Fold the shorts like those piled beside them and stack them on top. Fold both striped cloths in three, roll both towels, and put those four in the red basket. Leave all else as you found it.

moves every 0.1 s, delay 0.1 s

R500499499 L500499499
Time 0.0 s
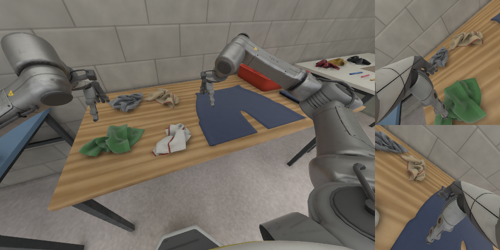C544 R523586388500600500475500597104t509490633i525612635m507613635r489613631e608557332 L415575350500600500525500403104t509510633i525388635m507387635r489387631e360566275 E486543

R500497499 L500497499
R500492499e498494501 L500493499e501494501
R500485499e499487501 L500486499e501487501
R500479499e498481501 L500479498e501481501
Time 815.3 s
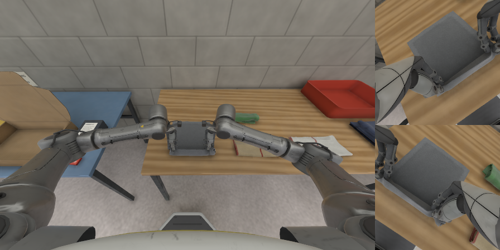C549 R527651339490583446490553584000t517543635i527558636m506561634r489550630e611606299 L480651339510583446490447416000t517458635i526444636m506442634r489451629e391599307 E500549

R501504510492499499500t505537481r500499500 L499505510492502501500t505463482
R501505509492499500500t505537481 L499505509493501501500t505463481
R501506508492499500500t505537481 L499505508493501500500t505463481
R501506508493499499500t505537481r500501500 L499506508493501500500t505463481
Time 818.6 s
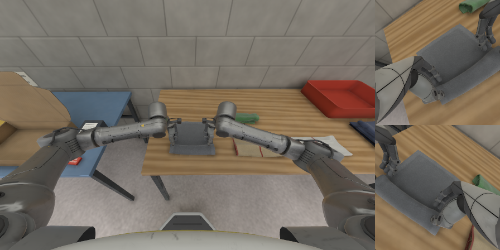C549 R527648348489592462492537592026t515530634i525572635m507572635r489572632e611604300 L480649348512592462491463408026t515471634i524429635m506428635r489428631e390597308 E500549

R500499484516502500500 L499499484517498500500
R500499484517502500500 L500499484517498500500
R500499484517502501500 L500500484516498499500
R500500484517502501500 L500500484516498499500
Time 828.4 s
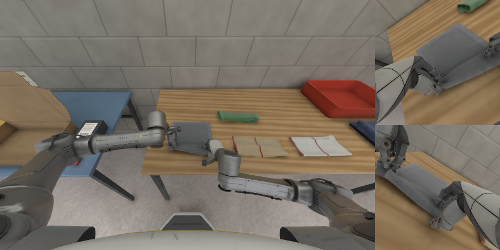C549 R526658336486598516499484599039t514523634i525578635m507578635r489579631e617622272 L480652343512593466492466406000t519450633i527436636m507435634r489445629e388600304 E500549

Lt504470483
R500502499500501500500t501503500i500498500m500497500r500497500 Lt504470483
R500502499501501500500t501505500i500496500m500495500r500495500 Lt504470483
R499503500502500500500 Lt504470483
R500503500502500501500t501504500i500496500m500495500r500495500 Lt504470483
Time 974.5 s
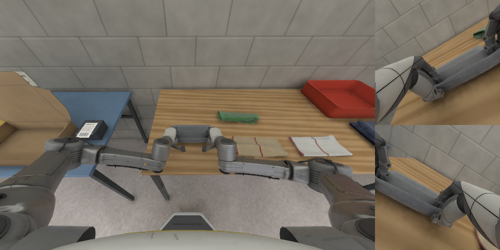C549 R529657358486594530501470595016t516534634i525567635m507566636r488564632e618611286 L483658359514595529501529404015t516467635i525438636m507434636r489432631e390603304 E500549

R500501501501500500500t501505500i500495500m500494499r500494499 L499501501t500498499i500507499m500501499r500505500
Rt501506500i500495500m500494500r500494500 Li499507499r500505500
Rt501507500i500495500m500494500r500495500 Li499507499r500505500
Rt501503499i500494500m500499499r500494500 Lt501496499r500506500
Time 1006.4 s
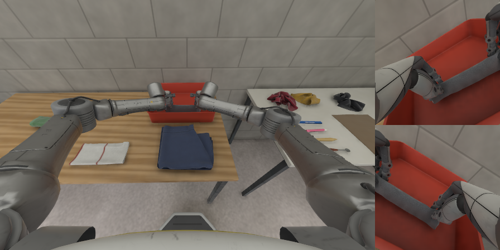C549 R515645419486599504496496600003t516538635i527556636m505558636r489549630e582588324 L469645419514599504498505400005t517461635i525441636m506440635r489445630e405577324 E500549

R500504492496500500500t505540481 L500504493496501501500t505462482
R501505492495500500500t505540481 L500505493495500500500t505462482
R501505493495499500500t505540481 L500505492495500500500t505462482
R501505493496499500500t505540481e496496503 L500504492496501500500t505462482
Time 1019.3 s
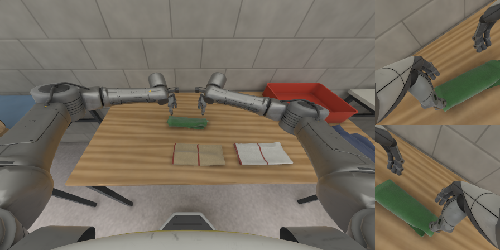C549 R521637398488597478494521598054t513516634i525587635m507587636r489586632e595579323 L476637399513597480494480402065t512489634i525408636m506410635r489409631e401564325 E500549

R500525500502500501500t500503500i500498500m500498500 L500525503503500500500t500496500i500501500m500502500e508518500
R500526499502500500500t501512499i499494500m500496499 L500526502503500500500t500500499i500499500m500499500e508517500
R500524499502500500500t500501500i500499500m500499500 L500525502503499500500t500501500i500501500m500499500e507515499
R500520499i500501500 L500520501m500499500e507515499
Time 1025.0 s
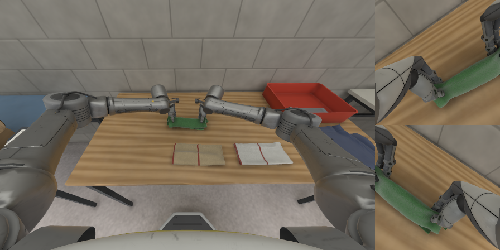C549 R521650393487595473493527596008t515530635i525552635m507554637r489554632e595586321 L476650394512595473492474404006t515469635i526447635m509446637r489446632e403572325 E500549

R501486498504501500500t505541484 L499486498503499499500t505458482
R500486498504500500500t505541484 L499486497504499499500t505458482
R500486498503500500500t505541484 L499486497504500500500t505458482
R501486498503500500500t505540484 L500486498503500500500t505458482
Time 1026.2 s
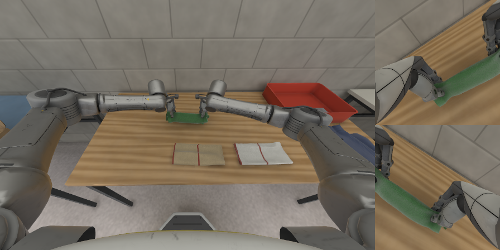C549 R521639392487597482495518598007t515530635i525553635m508555637r489555632e599583320 L476639393513597482494482402006t515468635i526447635m509446637r489446632e397567323 E500549

Rt505540484 Lt505459482
Rt505540484 Lt505459482
Rt505540484 Lt505459482
Rt505540484 Lt505459482
Rt505540484 Lt505459482
Rt505540484 Lt505459482
Rt505540484 Lt505459482
Rt505540484 Lt505459482
Rt505540484 Lt505459482
Rt505540484 Lt505459482
Rt505540484 Lt505459482
Rt505540484 Lt505459482
Rt505540484 Lt505459482
Rt505540484 Lt505459482
Rt505540484 Lt505459482
Rt505540484 Lt505459482
Rt505540484 Lt505459482
Rt505540484 Lt505459482
R502492500501500500500t505540484e501493502 L502492500501500500500t505459482
R505482501502500500500t505540484 L504483501502500500500t505459482e503490503
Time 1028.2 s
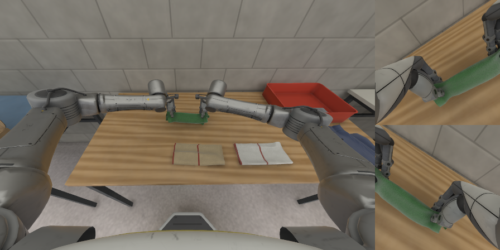C549 R521639392487597482495518598007t515530635i525553635m508555637r489555632e599583320 L476639393513597482494482402006t515468635i526447635m509446637r489446632e397567323 E500549

R507475503t505540484 L506475502502500500500t505459482
R508473503502500500500t505540483 L507473502502500500500t505459482
R508473503502500500500t505540483 L508474502502500500500t505459482m496514492
R508474503502500500500t505540483 L508473503502500499500t505459482
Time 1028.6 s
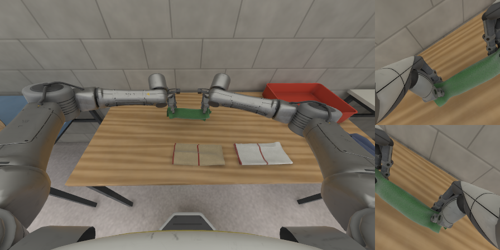C549 R524630394487598485495515599007t515530635i525553635m508555637r489555632e602578320 L478630395513598485494485401006t515468635i526447636m509446637r489446632e398563324 E500549

R507474503502500500500t505540484 L507473503502500499500t505459483
R507473503502500500500t505540484 L506473503502500500500t505459482
R508473503502500500500t505540483 L507474502502500500500t505459482e506485504
R508474503502500500500t505540483 L508474502502500500500t505459482
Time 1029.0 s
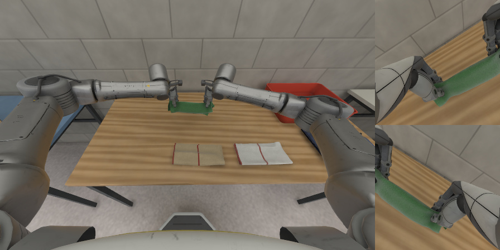C549 R527620396487598487495512599007t515531635i525553635m508555638r489555633e605572320 L481620396513598487494488401006t515468635i526446636m505445637r489446632e399558325 E500549

R506480502t505540483 L505479502t505459482
R502490500t505540483 L502489500t505459482
Rt505540483 Lt505459482
Rt505540483 Lt505459482
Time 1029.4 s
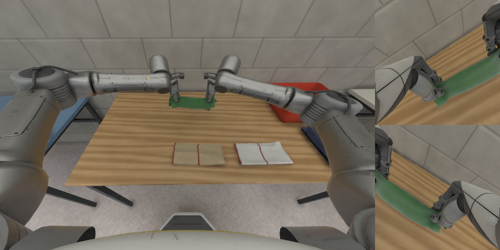C549 R529613397487598489495511599007t515531635i525553635m508555638r489555633e606568320 L483613397513598489494489401006t515468635i526446636m505445637r489446632e400553326 E500549

R500499499t505540483 Lt505459482
Rt505540483 Lt505459482
Rt505540483 Lt505459482
Rt505540483 L500499499t505459482
Rt505540483 Lt505459482
Rt505540483 Lt505459482 B500497500
Rt505540483 Lt505459482 B501491500
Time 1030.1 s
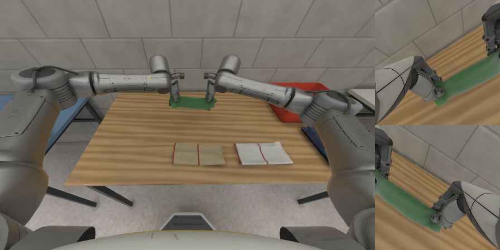C549 R529613397487598489495511599007t515531635i525553635m508555638r489555633e606568320 L483613397514598489494489401006t515468635i526446636m505445637r489446632e400553326 E500549

Rt505540483 Lt505459482 B501485500
Rt505540483 Lt505459482 B501479500
Rt505540483 Lt505459482 B502473499
Rt505540483 Lt505459482 B503467499
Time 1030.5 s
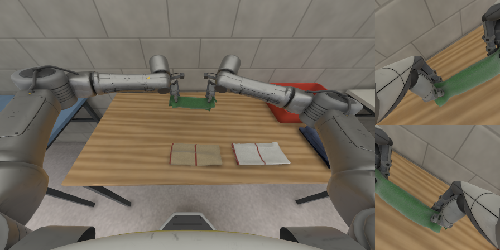C549 R529613397487598488496511599007t515531635i525553635m508555638r489555633e607568320 L483613397514598489494489401006t515468635i526446636m505445637r489446632e401553326 E500549

Rt505540483 Lt505459482 B503463500
Rt505540483 Lt505459482 B503458500
Rt505540483 Lt505459482 B503452500
Rt505540483 Lt505459482 B504447499
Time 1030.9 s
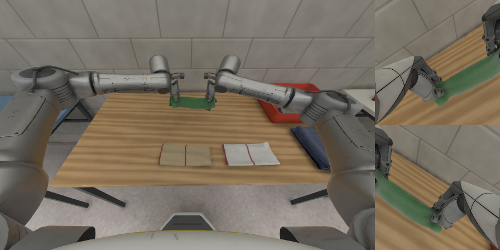C549 R529613397487598488496511599007t515531635i525553635m508555638r489555633e607568320 L483613397514598489494489401006t515468635i526446636m505445637r489446632e401553326 E500549

Rt505540483 Lt505459482 B504443499
Rt505540483 Lt505459482 B504440499
Rt505540483 Lt505459482 B504436499
Rt505540483 Lt505459482 B505432499
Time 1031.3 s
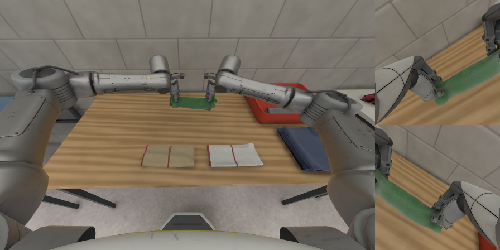C549 R529613397487598488495511599007t515531635i525553635m508555638r489555633e606568320 L483613397514598489494489401006t515468635i526446636m505445637r489446632e400553326 E500549

Rt505540483 Lt505459482 B505429499
Rt505540483 Lt505459482 B505428499
Rt505540483 Lt505459482 B506425499
Rt505540483 Lt505459482 B506424499
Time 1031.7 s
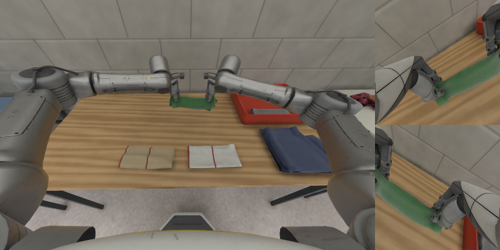C549 R529613397487598489495511599007t515531635i525553635m508555638r489555633e606568320 L483613397514598489494489401006t515468635i526446636m505445637r489446632e400553326 E500549

Rt505540483 Lt505459482 B506422499
Rt505540483 Lt505459482 B505422499
Rt505540483 Lt505459482 B505422499
Rt505540483 Lt505459482 B505423499
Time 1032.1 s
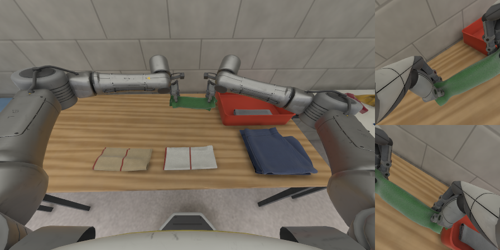C549 R529613397487598488495511599007t515531635i525553635m508555638r489555633e606568320 L483613397514598489494489401006t515468635i526446636m505445637r489446632e400553326 E500549

Rt505540483 Lt505459482 B506424499
Rt505540483 Lt505459482 B506425499
Rt505540483 Lt505459482 B506426499
Rt505540483 Lt505459482 B505428499
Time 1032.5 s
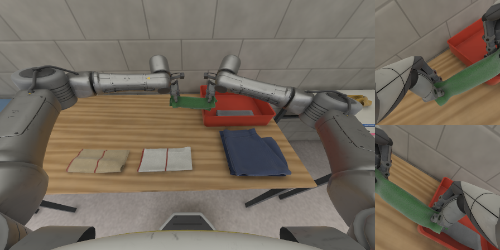C549 R529613397487598489495511599007t515531635i525553635m508555638r489555633e606568320 L483613397514598489494489401006t515468635i526446636m505445637r489446632e400553326 E500549

Rt505540483 Lt505459482 B505431499
R499498498501500500500t505540483 Lt505459482 B504435499
Rt505540483 Lt505459482 B504439499
Rt505540483 Lt505459482 B504442499
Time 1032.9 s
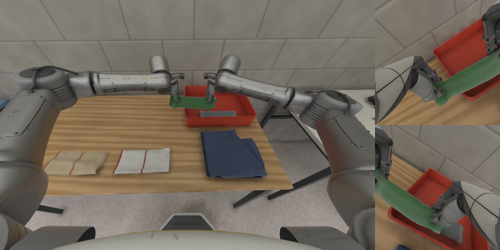C549 R528613397487598489495511599007t515531635i525553635m508555638r489555633e606568320 L483613397513598489494489401006t515468635i526446636m505445637r489446632e400553326 E500549

Rt505540483 Lt505459482 B504446500
Rt505540483 Lt505459482 B504451500
Rt505540483 Lt505459482 B503456499
Rt505540483 Lt505459482 B503461499
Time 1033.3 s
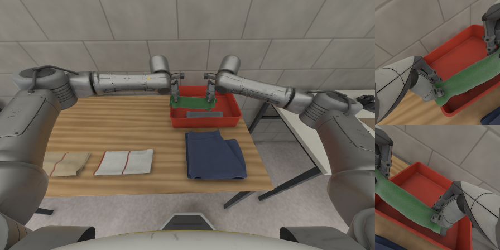C549 R528613397487598489495510599007t515531635i525553635m508555638r489555633e606568320 L483613397513598489494489401006t515468635i526446636m505445637r489446632e400553326 E500549

Rt505540483 Lt505459482 B503467500
Rt505540483 Lt505459482 B502473500
Rt505540483 Lt505459482 B501478500
Rt505540483 Lt505459482 B501484500
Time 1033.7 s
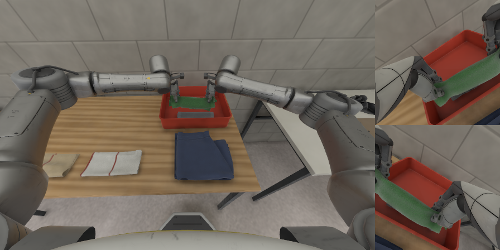C549 R528613397487598489495510599007t515531635i525553635m508555638r489555633e606568320 L483613397513598489494489401006t515468635i526446636m505445637r489446632e400553326 E500549

Rt505540483 Lt505459482 B501490500
Rt505540483 Lt505459482
Rt505540483 Lt505459482
Rt505540483 Lt505459482
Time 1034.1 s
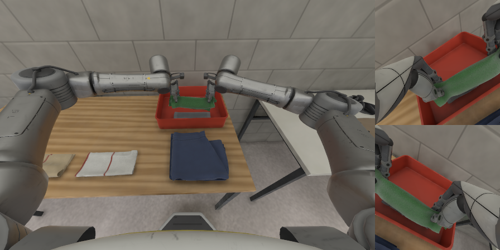C549 R528613397487598489495510599007t515531635i525553635m508555638r489555633e605568320 L483613397513598489494489401006t515468635i526446636m505445637r489446632e399553326 E500549

Rt505540483 Lt505459482
Rt505540483 Lt505459482
Rt505540483 Lt505459482
Rt505540483 Lt505459482
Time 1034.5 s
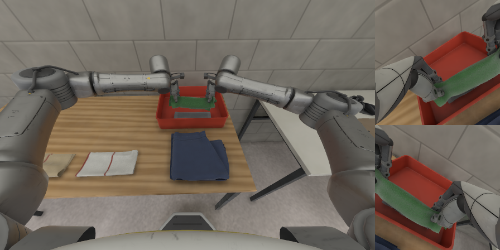C549 R529613397487599489495510599007t515531635i525553635m508555638r489555633e606568320 L483613397514598489494489401006t515468635i526446636m505445637r489446632e400553326 E500549

Rt505540483 Lt505459482
Rt505540483 Lt505459482
Rt505540483 Lt505459482
Rt505540483 Lt505459482
Rt505540483 Lt505459482
Rt505540483 Lt505459482
Rt505540483 Lt505459482
R500501505t505540483 L500501504t505459482
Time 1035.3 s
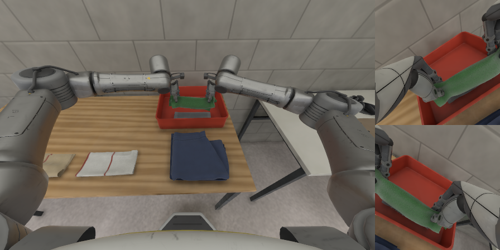C549 R529613397487599489495510599007t515531635i525553635m508555638r489555633e606568320 L483613397514598489494489401006t515468635i526446636m505445637r489446632e400553326 E500549

R500505515t505540483 L500505515501499500500t505459482
R501508524501499500500t505540483 L500508523t505459482
R501509527t505540483 L500510526501499500500t505459482
R501509527502500500500t505540483 L500509525501499500500t505459482
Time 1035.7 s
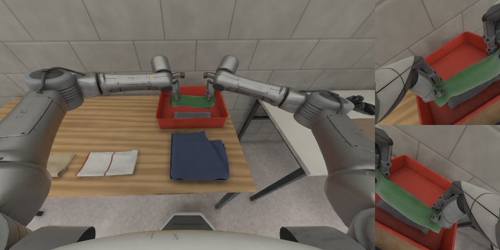C549 R529615404487599489495510599007t515531635i525553635m508555638r489555633e603569322 L483615404514598489495490401006t515468635i526446636m505445637r489446632e404554328 E500549

R501508526t505540483 L500509525502499500500t505459482
R501510522502500500500t505540483 L499510522t505459482
R500514517t505540483 L500515517502499500500t505459482
R500518513502500500500t505540483 L500518512t505459482
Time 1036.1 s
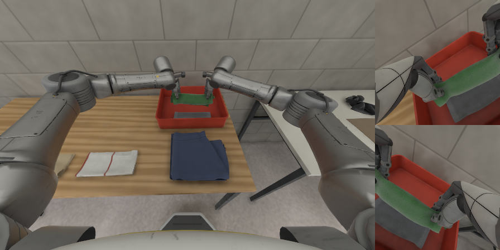C549 R529620415487599490494509599007t515531635i525553635m508555638r489555633e596571325 L484620414514599490496491401006t515468635i526446636m505445637r489446632e411558330 E500549

R500519511t505540483 L499519511t505459482e515511503
R501519511t505540483 L499519511502500500500t505459482
R500519511502500500500t505540483 L499519511t505459482
R500517509t505540483 L499518509t505459482
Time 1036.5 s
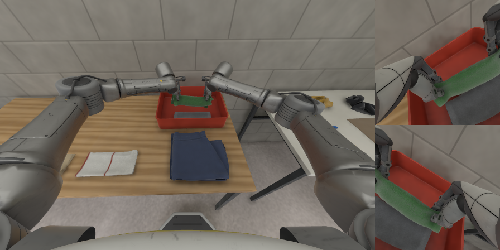C549 R529628420487599491494508599007t515531635i525553635m508555638r489555633e591575326 L484628420514599492496492400006t515468635i526446636m505445637r489446632e416562331 E500549

R500515505t505540483 L499515505501499500500t505459482
R501512502t505540483e491504502 L500512501t505459482
R500511500t505540483 L499511500t505459482
R500510500t505540483 L499511500t505459482
